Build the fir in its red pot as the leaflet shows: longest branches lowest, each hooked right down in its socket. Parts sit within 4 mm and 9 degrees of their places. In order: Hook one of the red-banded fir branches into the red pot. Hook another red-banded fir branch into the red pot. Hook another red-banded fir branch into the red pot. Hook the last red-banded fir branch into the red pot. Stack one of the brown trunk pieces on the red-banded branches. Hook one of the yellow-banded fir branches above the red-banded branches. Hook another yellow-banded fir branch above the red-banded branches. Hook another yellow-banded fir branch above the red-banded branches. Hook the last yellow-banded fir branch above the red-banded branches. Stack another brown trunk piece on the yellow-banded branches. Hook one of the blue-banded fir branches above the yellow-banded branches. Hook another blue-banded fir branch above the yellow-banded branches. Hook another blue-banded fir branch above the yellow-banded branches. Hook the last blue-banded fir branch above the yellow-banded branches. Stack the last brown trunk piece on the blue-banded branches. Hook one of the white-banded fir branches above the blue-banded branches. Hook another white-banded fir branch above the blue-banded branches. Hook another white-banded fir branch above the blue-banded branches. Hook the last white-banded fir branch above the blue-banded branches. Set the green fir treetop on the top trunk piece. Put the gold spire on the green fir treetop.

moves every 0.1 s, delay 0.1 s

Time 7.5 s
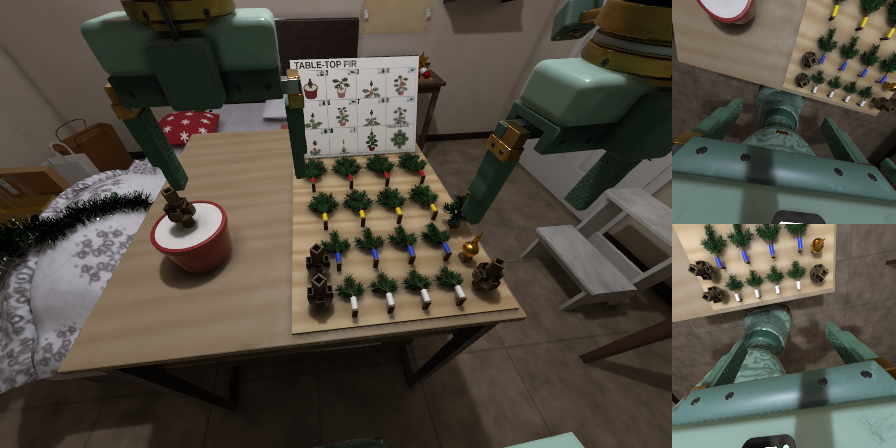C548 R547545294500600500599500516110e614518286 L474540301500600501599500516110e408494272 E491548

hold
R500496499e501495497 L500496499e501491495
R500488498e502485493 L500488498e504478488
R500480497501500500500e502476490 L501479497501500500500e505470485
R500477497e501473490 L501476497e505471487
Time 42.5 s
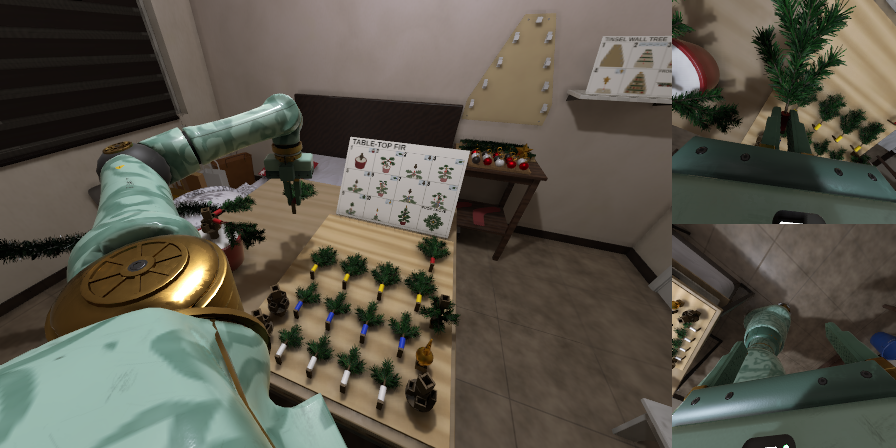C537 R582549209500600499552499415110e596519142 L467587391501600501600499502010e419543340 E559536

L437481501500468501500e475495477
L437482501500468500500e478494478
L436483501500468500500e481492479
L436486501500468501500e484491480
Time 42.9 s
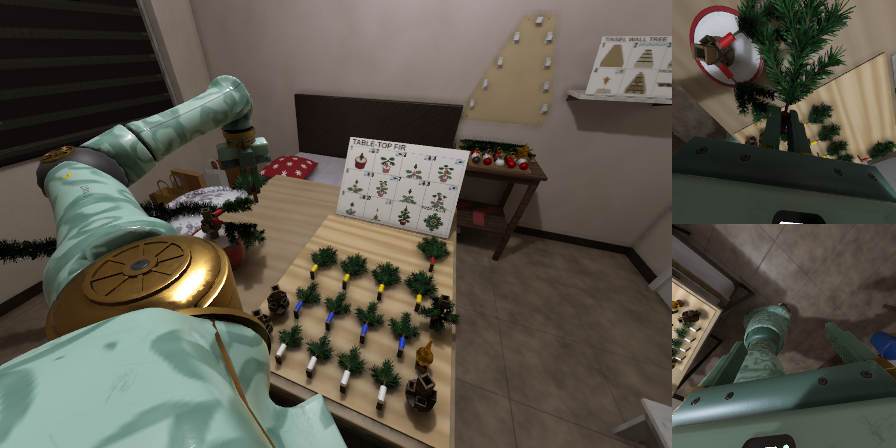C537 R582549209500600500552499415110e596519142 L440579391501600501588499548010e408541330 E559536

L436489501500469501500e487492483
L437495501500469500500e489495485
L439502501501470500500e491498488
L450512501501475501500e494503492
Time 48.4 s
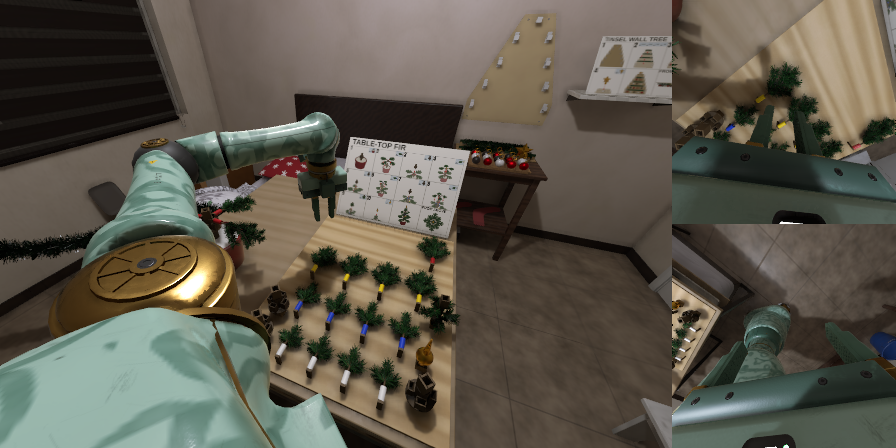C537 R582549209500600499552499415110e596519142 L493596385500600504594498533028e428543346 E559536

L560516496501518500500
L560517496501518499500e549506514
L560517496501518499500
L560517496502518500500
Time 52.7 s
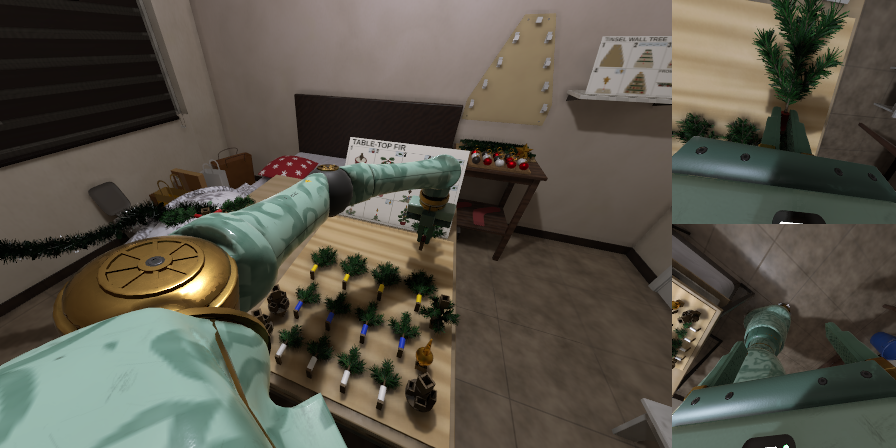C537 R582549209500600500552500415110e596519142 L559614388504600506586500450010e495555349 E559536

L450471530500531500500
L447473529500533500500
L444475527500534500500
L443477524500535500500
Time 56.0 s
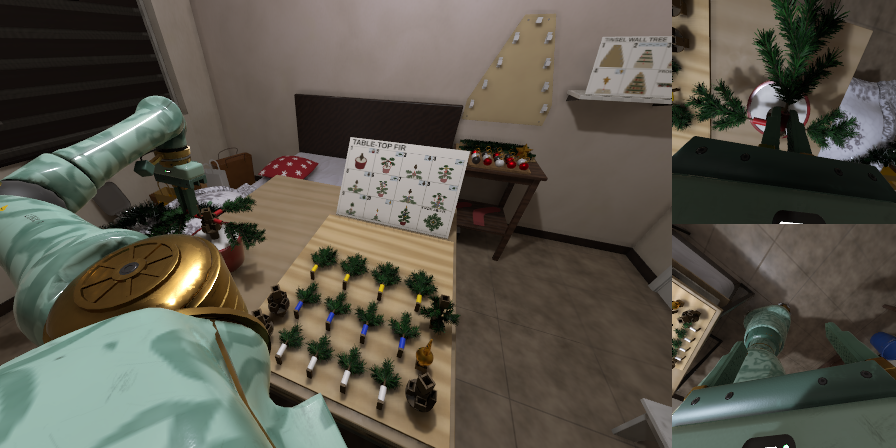C537 R582549209500600499552499415110e596519142 L406589378495599490407499536010e396546314 E559536

L500519502
L500514500
L500512499
L500511500e501511499
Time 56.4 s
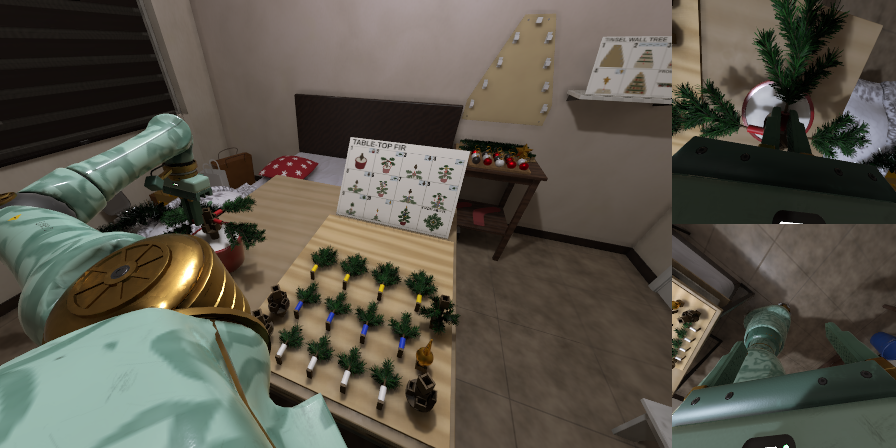C537 R582549209500600500552499415110e596520142 L406597379494599490407498536010e397550314 E559536

L499510500
L500508500
hold
hold
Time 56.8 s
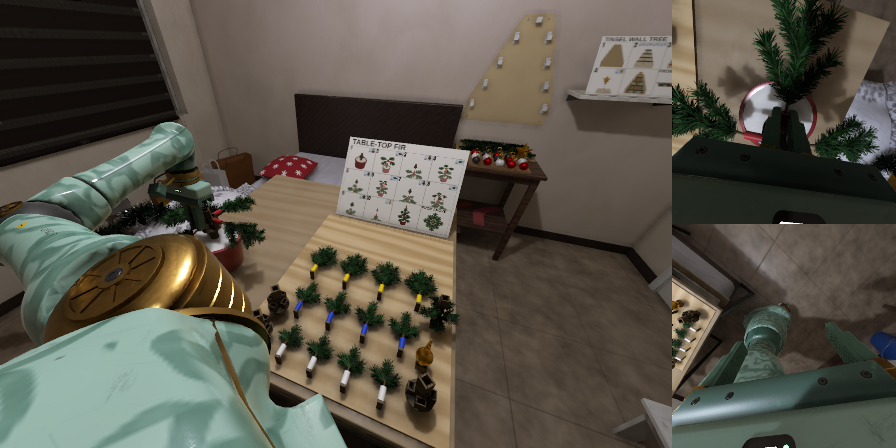C536 R582549209500600500552499415110e596519142 L406600379494599490407498536010e397553314 E559536

L499501500
hold
L500500500
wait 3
L500500500500500500517
hold
hold
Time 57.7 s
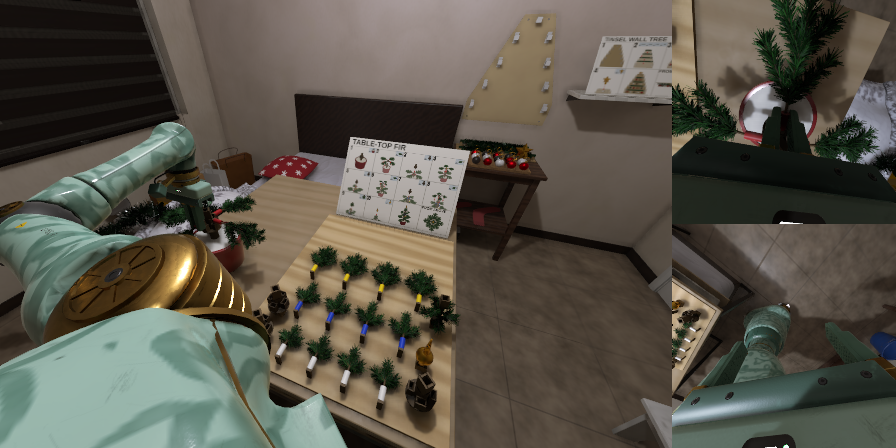C537 R582549209500600499552499415110e596519142 L406600379494599490407498536010e397553314 E559536

hold
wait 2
R500499500
R500495499e498495499 L499496499e497485498
R499489499e496488498 L499490499e494469497
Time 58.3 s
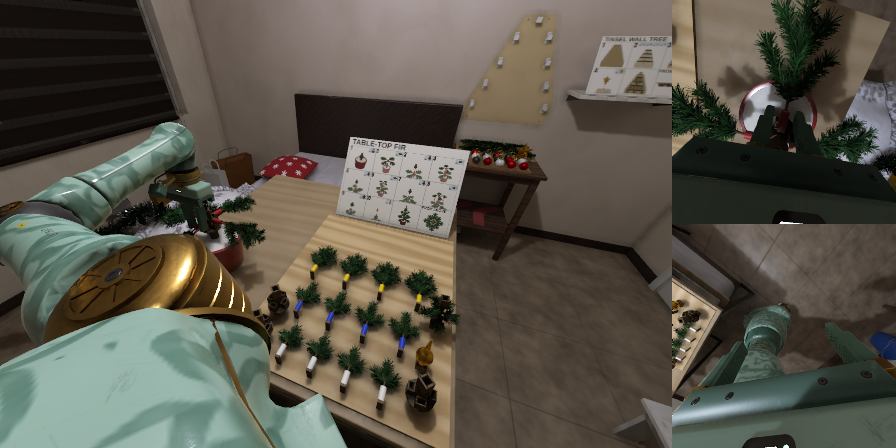C537 R582549209500600499552499415110e596519142 L406600379494599490407498536027e397553314 E559536

R498483498e495482498 L499484499501500499500e494461498
R499478499e495478498 L499479499e495459499
R500474500e494475499 L499474499e496458500
R500476500e494476498 L500476500e497464501
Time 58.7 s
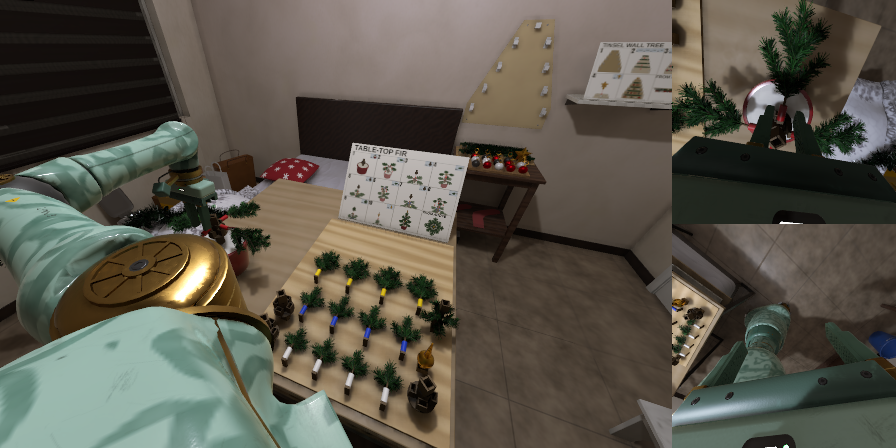C537 R584548211500600500552499415110e596519143 L408600380495599491407499536027e398546315 E559536

R500479499e495478498 L500479500e498469502
R500480499e495479498 L500480500e498471502
R500479500e495479498 L500479499e498472501
R500482500e496481499 L500482499e498476501
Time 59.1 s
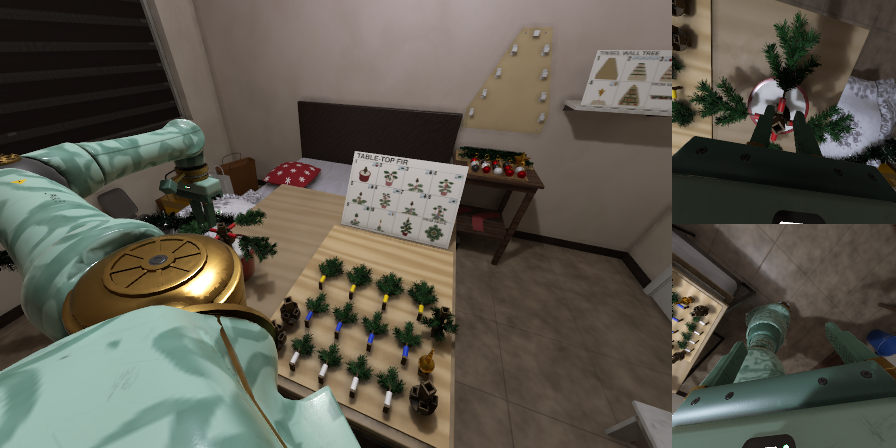C537 R587547212500600499552499415110e597518144 L411599382495599491407499536027e399540317 E559536

R500483500e497481498 L500483500e499477502
R500481500e496480498 L500481500e499474502
R500480500e496480499 L500480500e499474502
R500482499e497481499 L500482499e499477502
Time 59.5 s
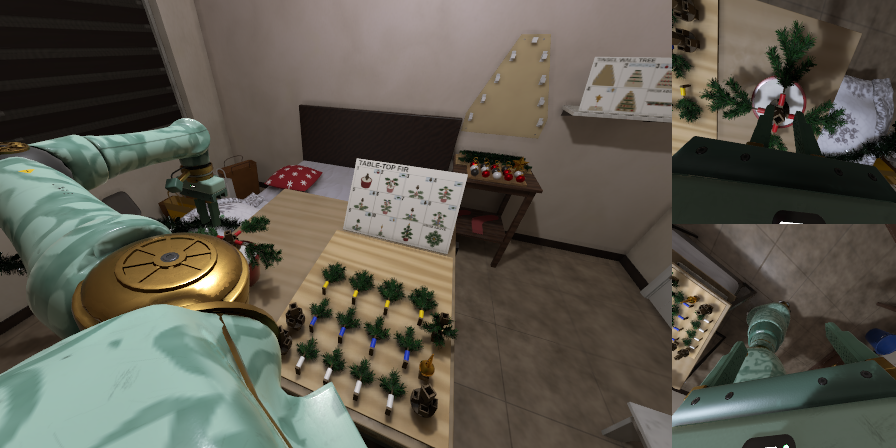C537 R589547214500600499552499415110e597517145 L413599384495599491407499536027e401537319 E559536

R500482500e497480498 L500481499e499476502
R500481500e496479499 L500481500e500475502
R500482500e497481499 L500482500e500477502
R500482500e497481499 L500482500499500500500e500477502
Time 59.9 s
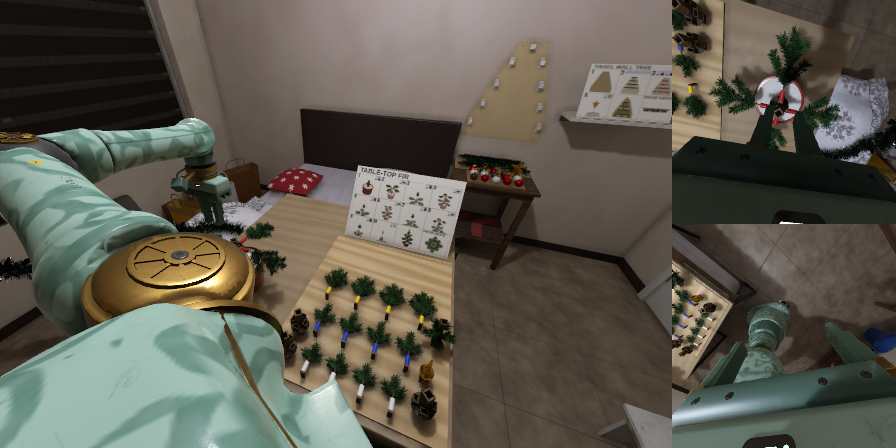C537 R592547215500600499552499415110e598517146 L416599385495599491407499536027e403534320 E559536

R500481500e497480499 L500481500e500475502
R500480500e497479499 L500480500e500473502
R501483500e497479498 L500482499e500473501
R501488500e498483498 L500487499e501476502
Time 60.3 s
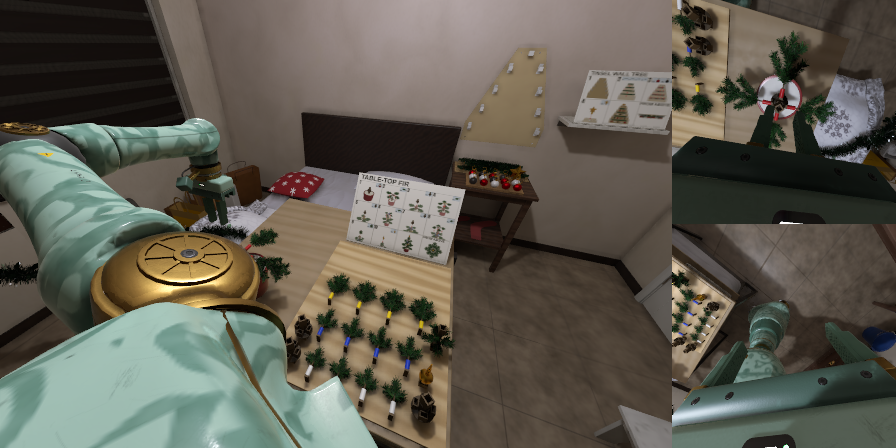C537 R593548216500600499552499415110e599517147 L418600386495599490407499536027e405532322 E559536

R500494500e499491499 L500493500e502483502
R500498500
hold
hold
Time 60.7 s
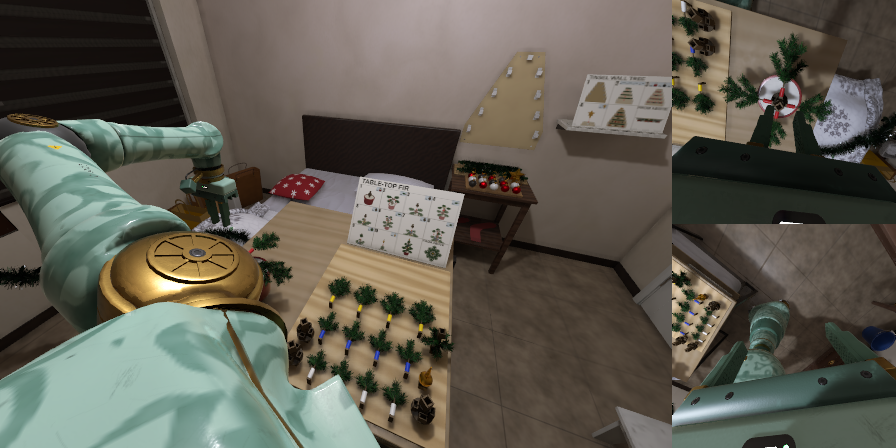C537 R594550217500600499552499415110e599516147 L418601386495599490407499536027e406529324 E559536

hold
L501499499500500500514
L504499496
L509499493500499501500
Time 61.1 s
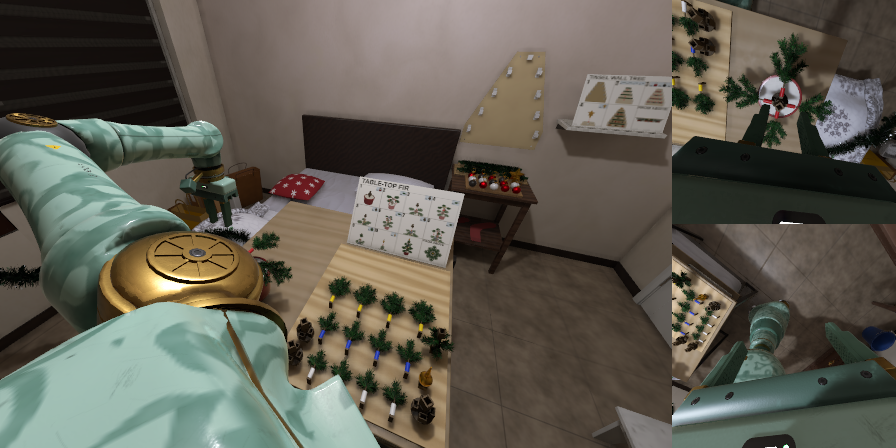C537 R594550217500600499552499415110e599516147 L419601386495599490407499536041e406529323 E559536

L519507486501496501500
L529517480501493500500
L535526475501489500500
L539532473502485500500
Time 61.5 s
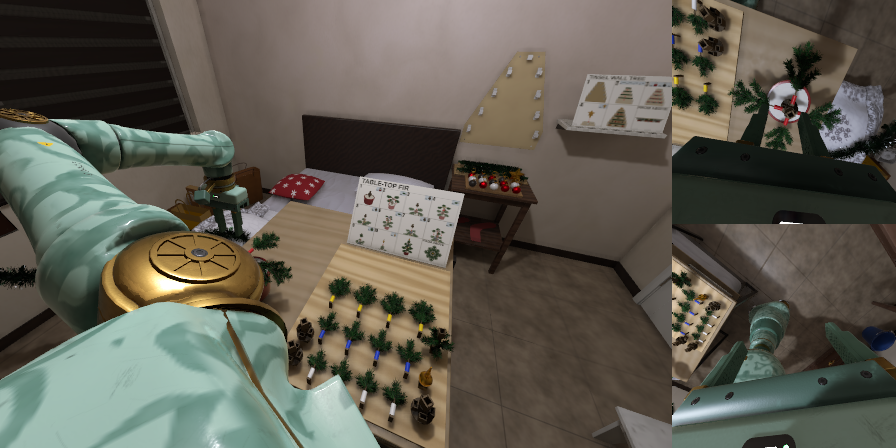C536 R594550217500600499552499415110e599516147 L428606380494599491404497529041e405527322 E559536

L540535472502483500500
L540535472502482499500
L538536473502483499500e508509514
L538536474502483499500e510512517
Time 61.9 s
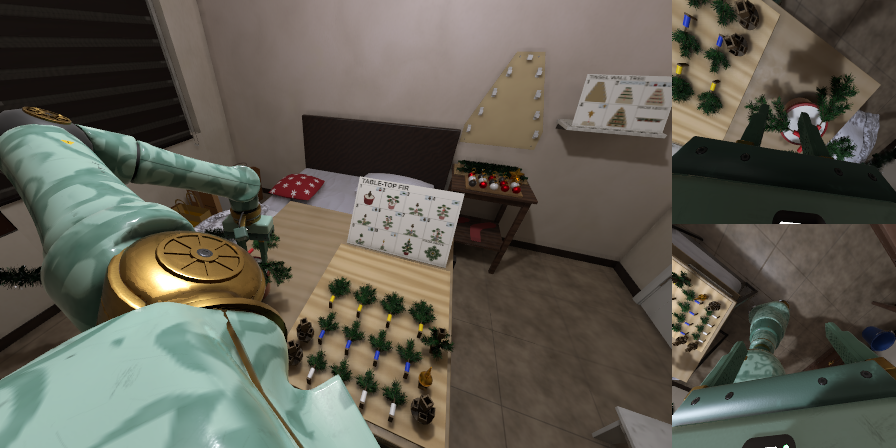C537 R594550217500600499552499415110e599516147 L445622368496600494400496504041e407527325 E559536

L538536474502483499500e515514521
L538537474502483500500e519516524
L537537474502483500500e523520526
L535537475503483499500e525523525
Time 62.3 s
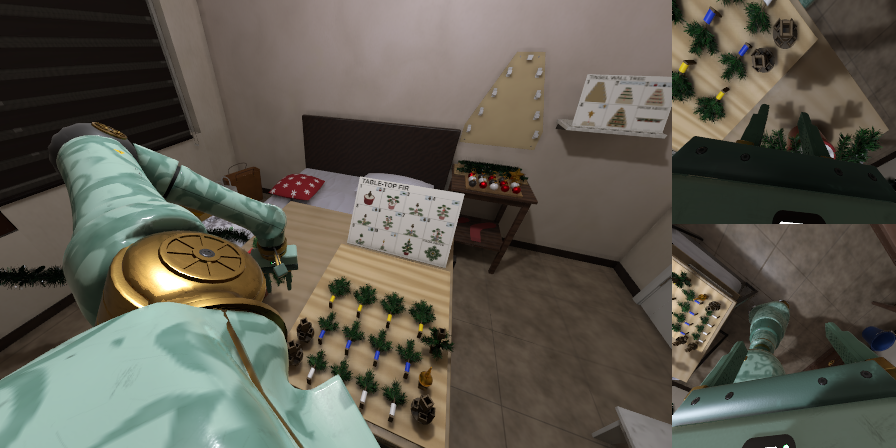C537 R594550217500600499552499415110e599516147 L461638357497600496402497480041e414534334 E559536

L530532479502486499500
L523526483501490499500
L515519489501494499500
L509513493501497500500
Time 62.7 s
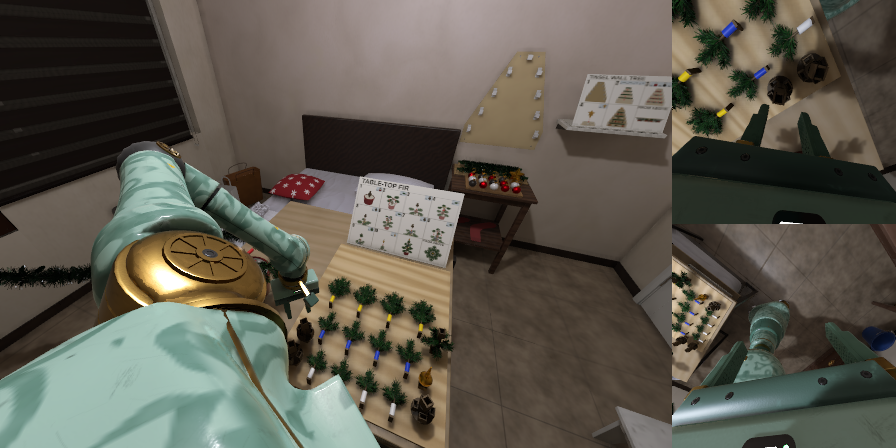C537 R594550217500600499552499415110e599516147 L473651349499600499407499462041e424543343 E559536

L504506497
hold
hold
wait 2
L501505500500500499500
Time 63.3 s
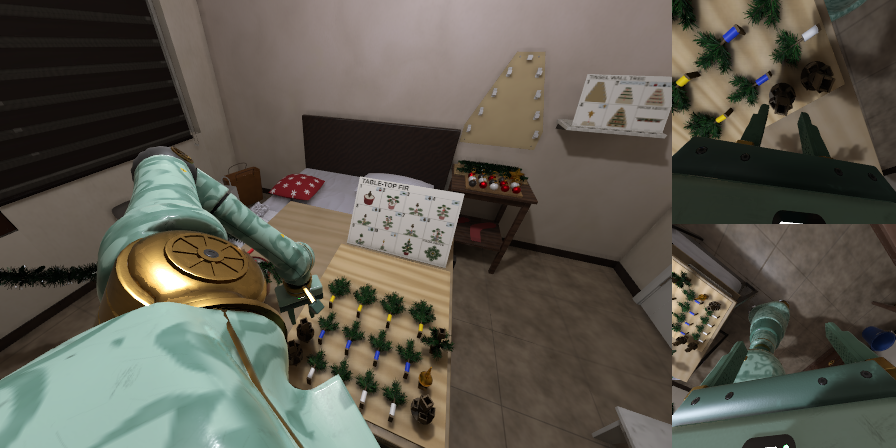C537 R594550217500600499552499415110e599516147 L475654348499600500408499461041e427545345 E559536

L502512501
L501516501
L500517501
L499515500
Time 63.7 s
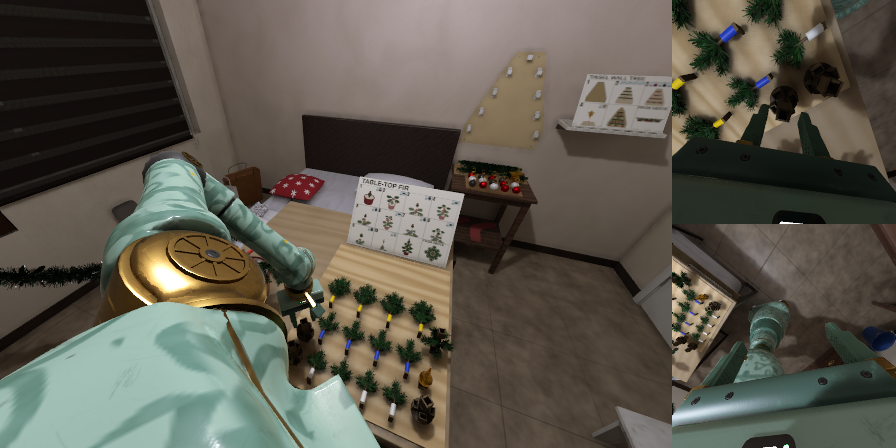C537 R594550217500600499552499415110e599516147 L475659349500600500408500461041e429548347 E559536

L500512499
L500506500
hold
hold
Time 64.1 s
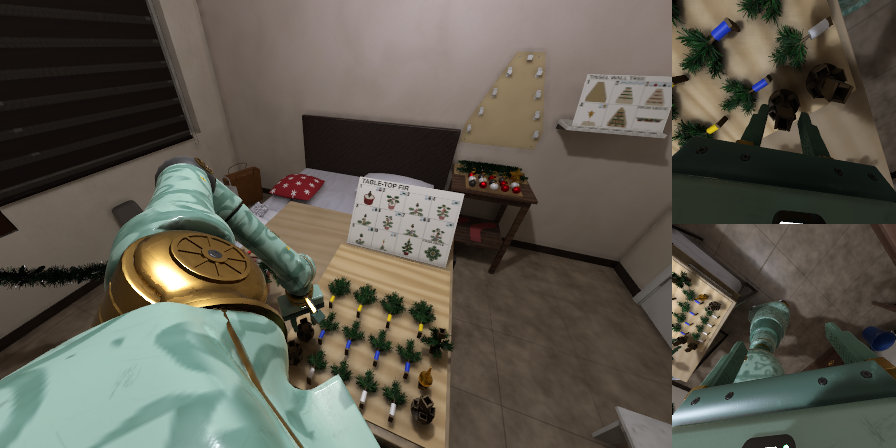C537 R594550217500600499552499415110e599516147 L475664349500600500408500461041e432551348 E559536

L500500500500499499460
L500500499500499499460
L500499500500500500470
L500499500
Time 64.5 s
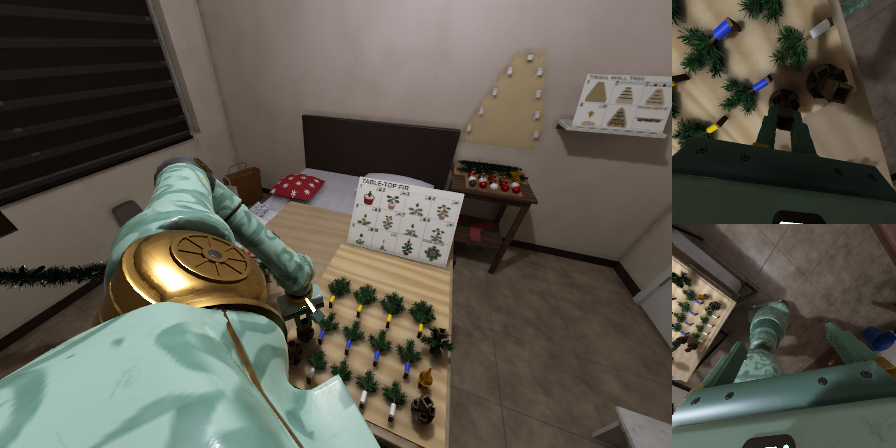C537 R594550217500600499552499415110e599516147 L475664349501600500408501460018e432551348 E559536

hold
hold
L500493500
L500485500
L499474500
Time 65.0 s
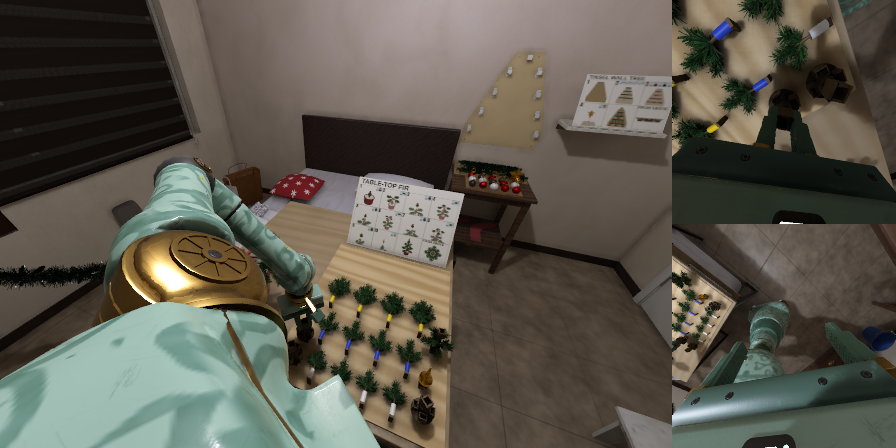C537 R594550217500600499552499415110e599516147 L476662349500600500408500460018e432550348 E559536

L499466500500498500500
L497455502500494500500
L494447506500489500500e470475478
L489443511500486500500e467477472
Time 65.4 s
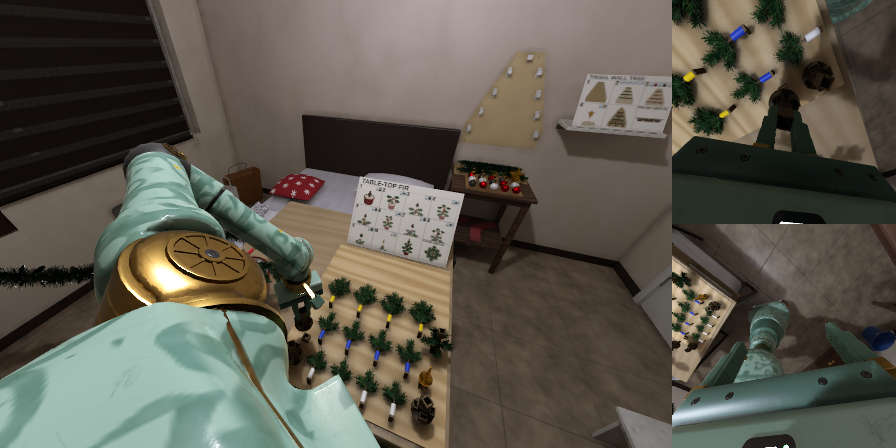C537 R594550217500600499552499415110e599516147 L475648349500600500410501457018e424542343 E559536

L483445515499484500500e471477471
L476450521499484500500e475477471
L471455527500484500500e479480472
L466463533500483499500e484485476
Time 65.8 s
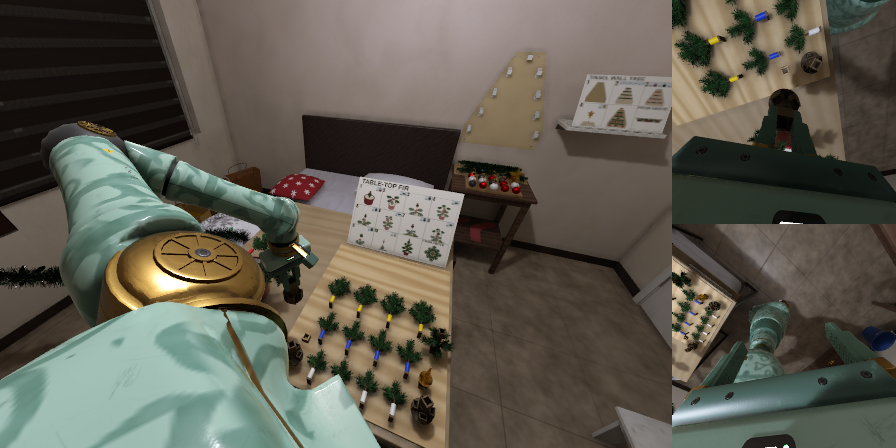C536 R594550217500600499552499415110e599516147 L468625356501600500422501438018e411532331 E559536

L462471537499483499500e489489482
L458479540500483500500e494493489
L456487541500483500500e497499495
L456495542500483500500e500503501
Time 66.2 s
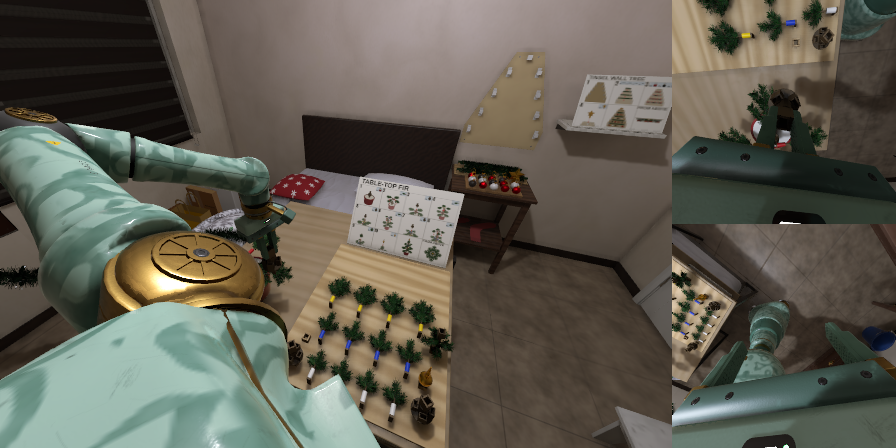C536 R594550217500600499552499415110e599516147 L452612370502600500439501420018e406527323 E559536

L457501541500484500500e503507507
L462505535501487500500e505509510
L469507529501490501500e506509510
L479508520501494501500
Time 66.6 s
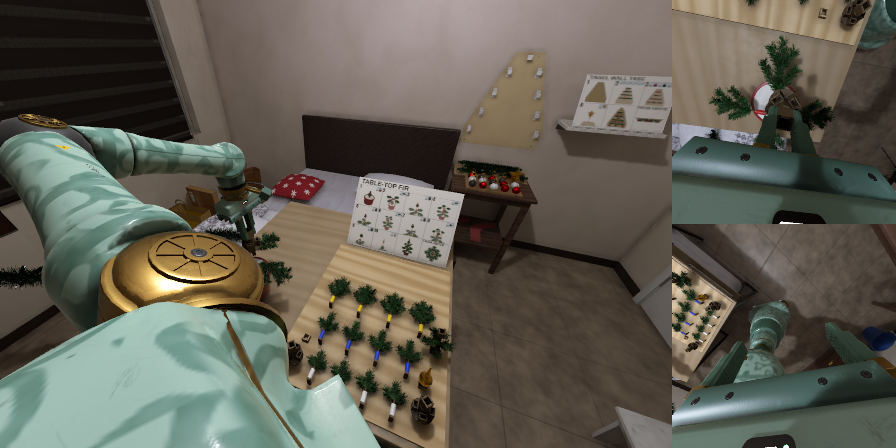C537 R594550217500600500552499415110e599516147 L434612387503600500459501409018e407530325 E559536

L488507511
L494504505
hold
hold
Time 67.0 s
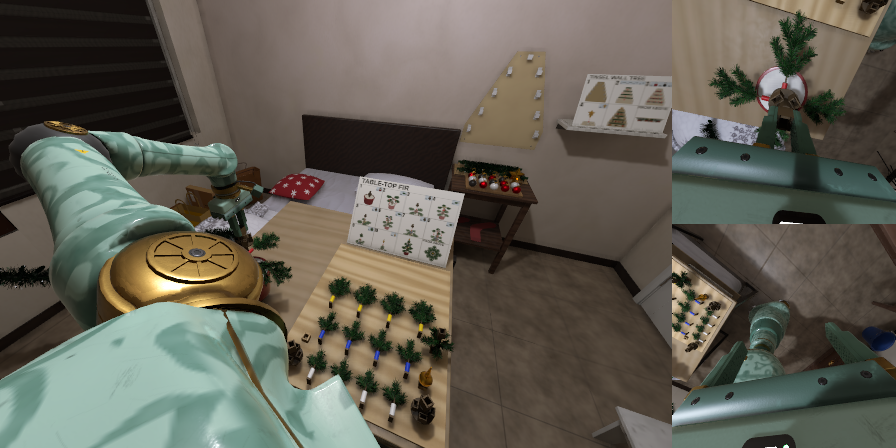C537 R594549217500600499552499415110e599516147 L428614393503600500464501407018e408532328 E559536

hold
L494501502
L488503505500500501500
L486504506
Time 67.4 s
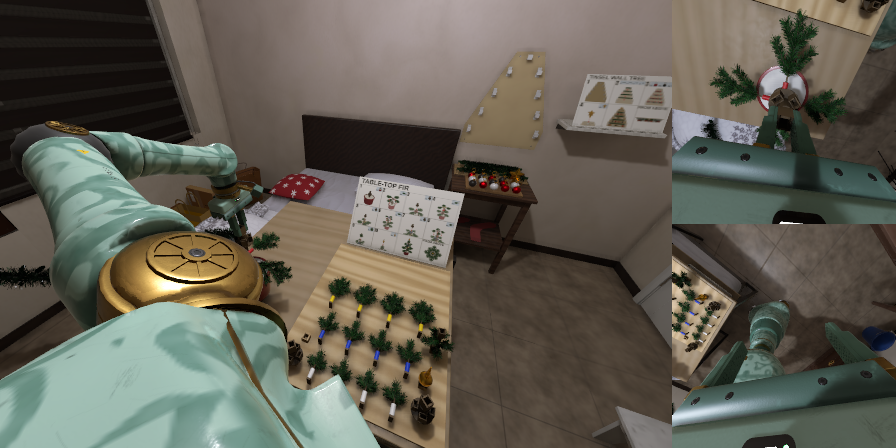C537 R594550217500600499552499415110e599516147 L427614393502600500464501407018e408532328 E559536

L488504505500500501500
L494503503
L498501501
hold
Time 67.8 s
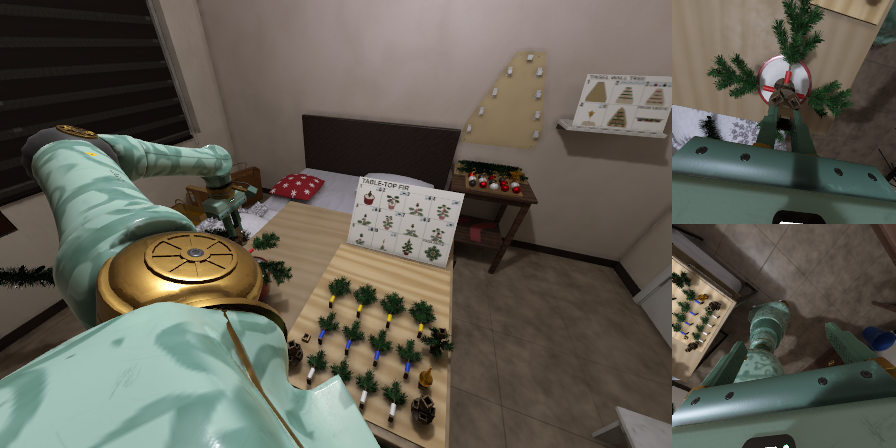C537 R594549217500600499552499415110e599516147 L422616395501600500464501407018e409534329 E559536

hold
hold
L500502500
L500504500
L500505500
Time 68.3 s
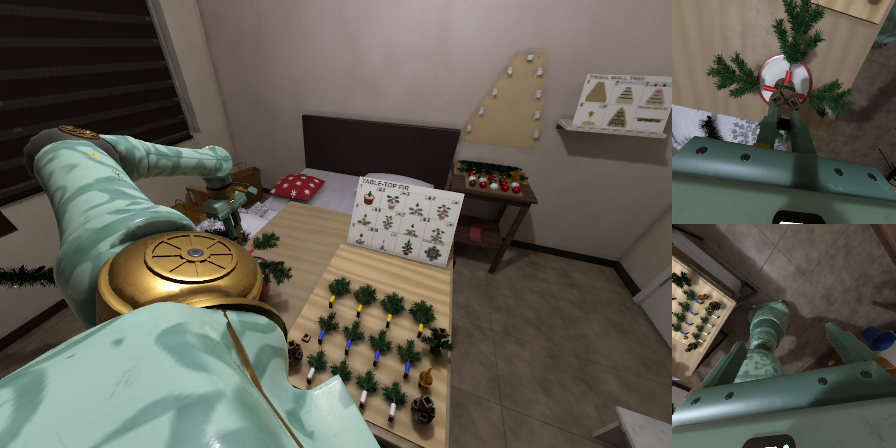C537 R594550217500600499552499415110e599516147 L422617395501600500464501407018e410534329 E559536

L500505499
L500505499
L500505500
L500505500
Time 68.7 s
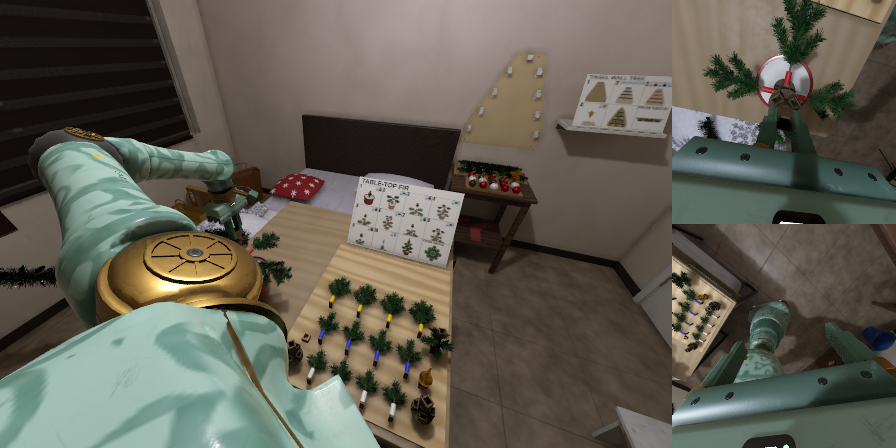C537 R594550217500600499552499415110e599516147 L422619395501600500464501407018e410535330 E559536

L500506500
L500506500
L500505500
L500504500
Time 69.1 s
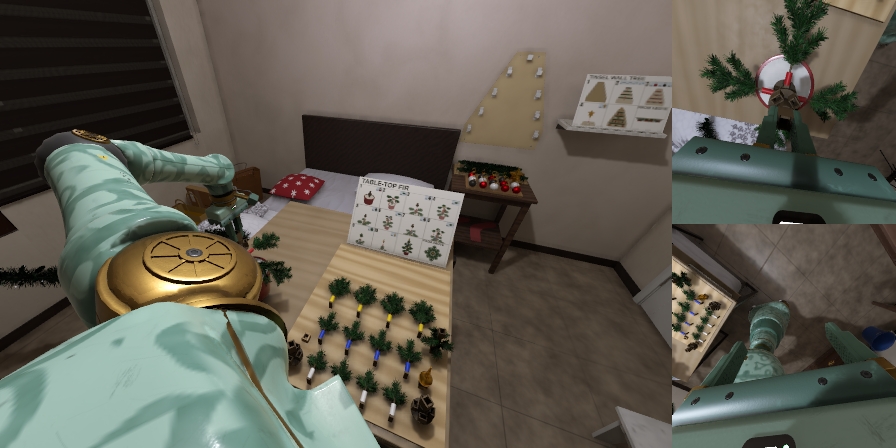C537 R594550217500600499552499415110e599516147 L422622395501600500464501407018e411536331 E559536

L499505500
L499505500
L500505500
L500500500
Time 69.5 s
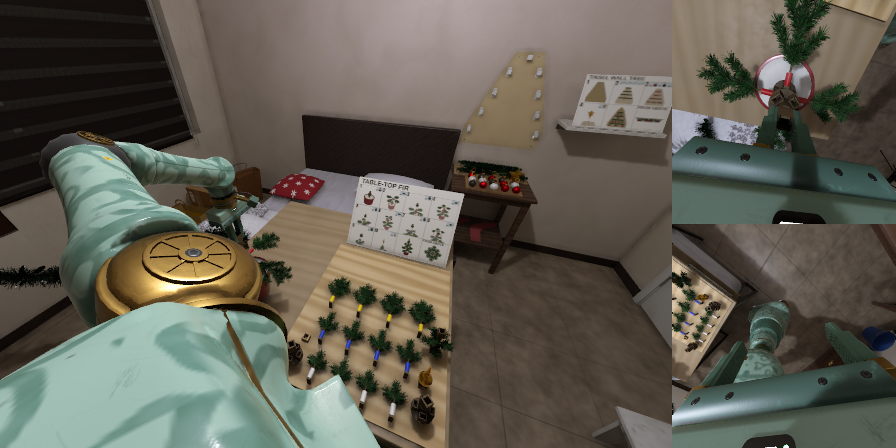C536 R594550217500600500552499415110e598516147 L422623396501600500464501407018e411536332 E559536

hold
hold
hold
hold
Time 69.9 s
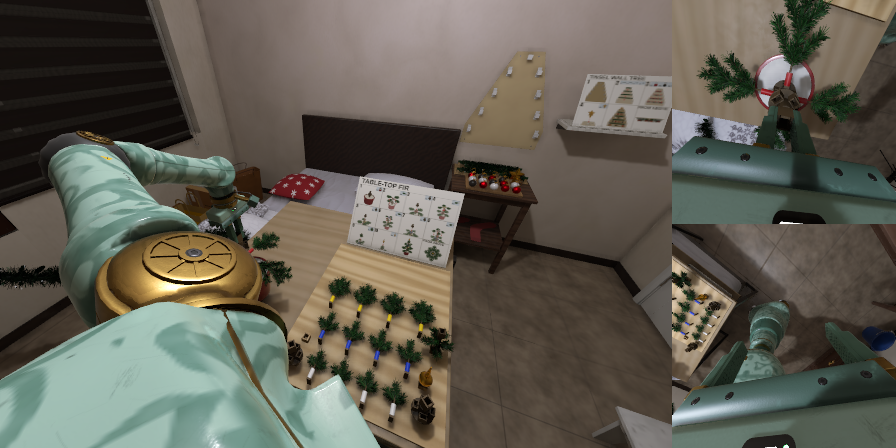C537 R594550217500600499552499415110e599516147 L422623395501600500464500407018e411536331 E559536

hold
L499500500500500500516
hold
hold
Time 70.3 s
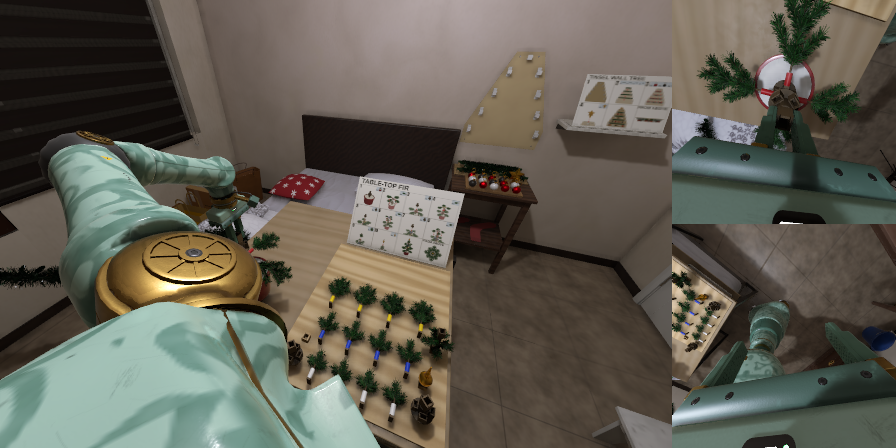C537 R594550217500600499552499415110e599516147 L422623395501600500464500407034e411536331 E559536

L500499500
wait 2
L500499499
L500493499
L500486500
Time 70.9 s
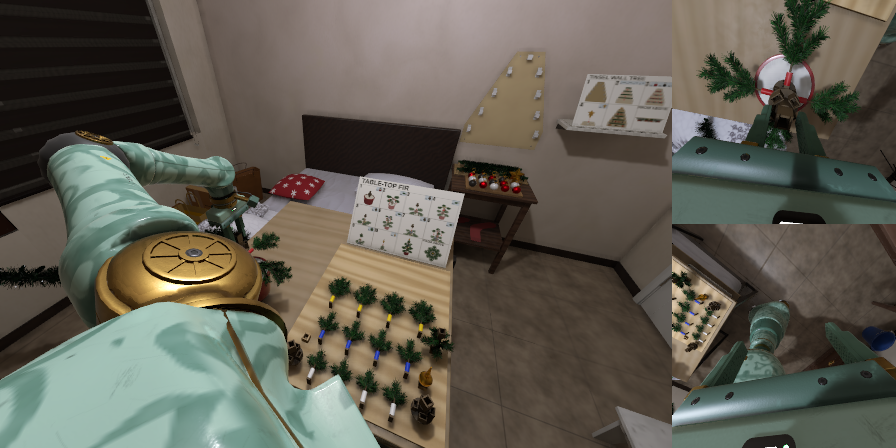C537 R594550217500600499552499415110e599516147 L422623395501600500464501407034e411536331 E559536

L506483498
L515483496499498500500
L531489493499491500500
L548498490499483500500
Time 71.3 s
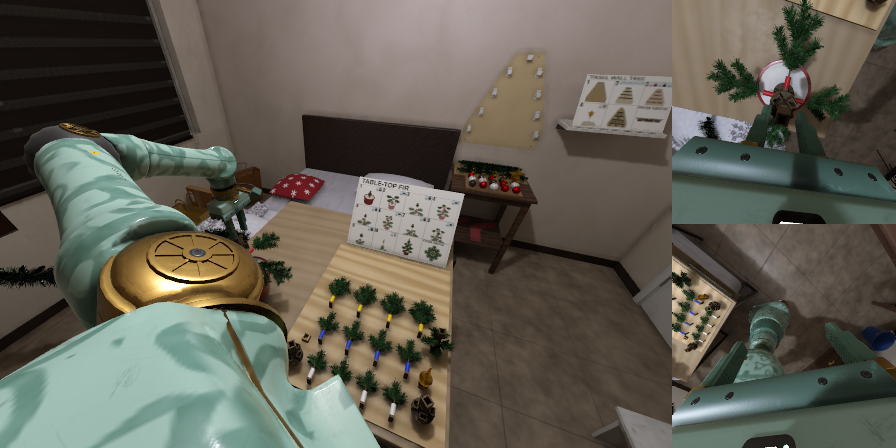C537 R594550217500600499552499415110e599516147 L426616394501600500467500406034e410533330 E559536

L558507488499476500500
L562513487499470500493
L562519486499467500500
L560523487499467500500
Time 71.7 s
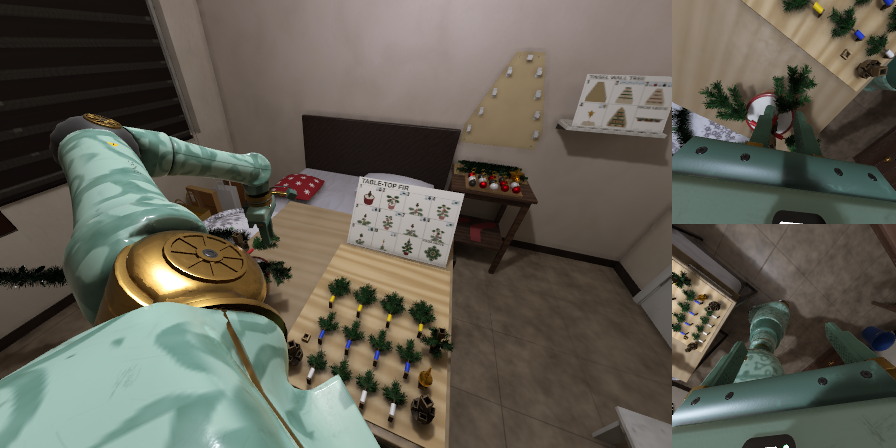C537 R594550217500600499552499415110e599516147 L451620390500600500504500400027e415531334 E559536

L558527488499467499500
L556531488499467499500
L552537488499467500500
L548542489499467500500
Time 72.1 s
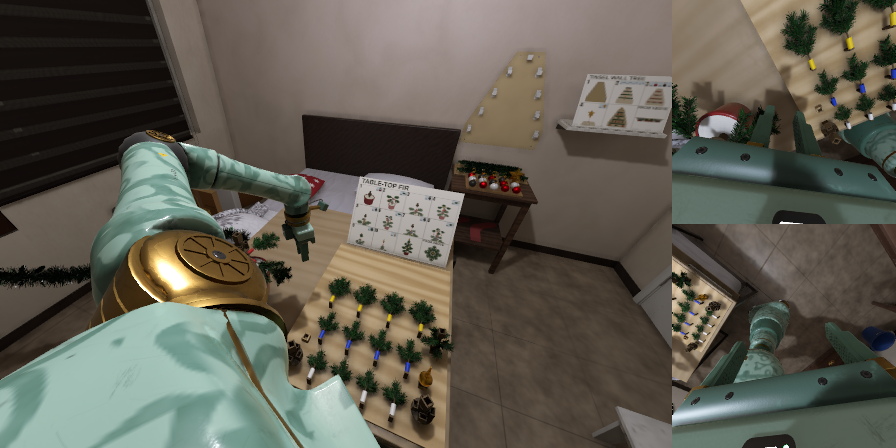C537 R594550217500600499552499415110e599516147 L476632385501600500550499414027e425539344 E559536

L541548491500467500500
L533552493500467500500
L523550495500472500500
L514544497500478500500e526526504
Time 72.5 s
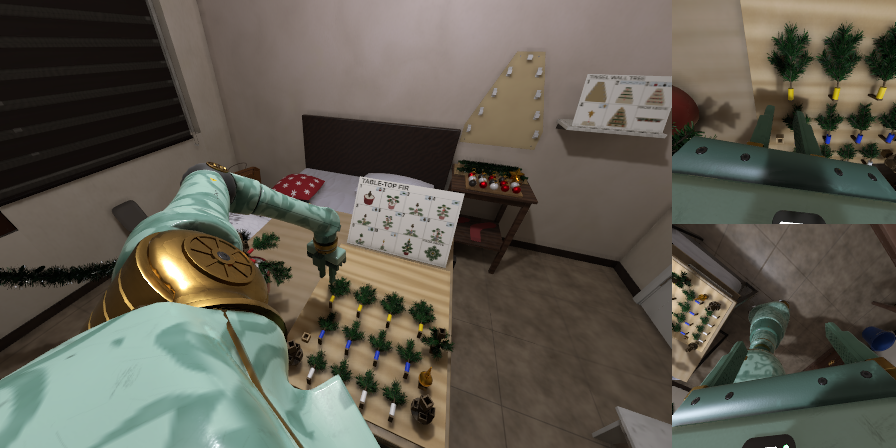C537 R594550217500600499552499415110e599516147 L492654381500600499584499447027e440555351 E559536

L506533499501486500500e519517502
L502521501501494500500
L499511501
hold
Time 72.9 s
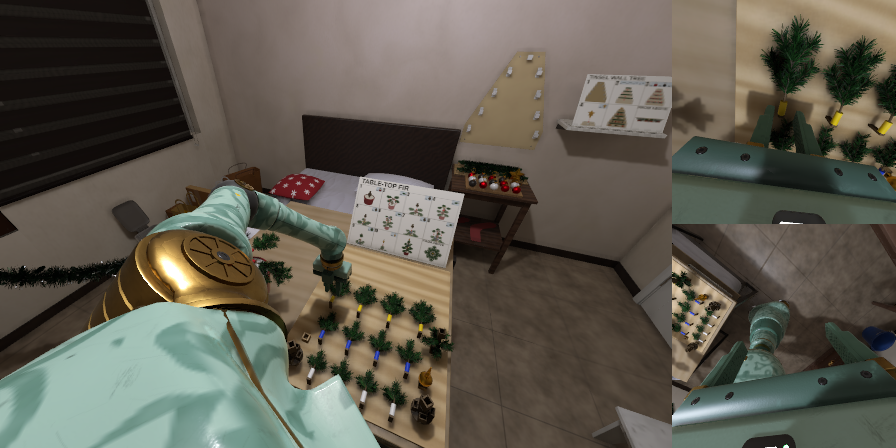C537 R594550217500600499552499415110e599516147 L495667380500600499592500462027e449564352 E559536

hold
L499499500
L499499500500499500500
hold
L499502500
